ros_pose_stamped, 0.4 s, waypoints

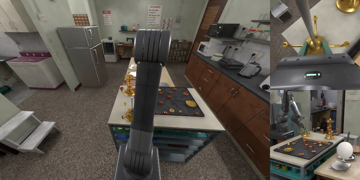R 409 65 78, 43 52 -74, 77 -64 0, 48. Base. Camera -82 6 679, 79 6 -61, 7 -100 0
pose: {position: {x: 0.4093, y: 0.0648, z: 0.0783}, orientation: {x: -0.845, y: -0.395, z: -0.325, w: 0.153}}
gripper: {position: 0.0482}
base: {forward: 0.0000, left: 0.0000, turn_left: 0.000}

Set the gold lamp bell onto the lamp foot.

pose: {position: {x: 0.4090, y: 0.0646, z: 0.0780}, orientation: {x: -0.845, y: -0.396, z: -0.325, w: 0.153}}
gripper: {position: 0.0651}
base: {forward: 0.0002, left: -0.0001, turn_left: 0.000}
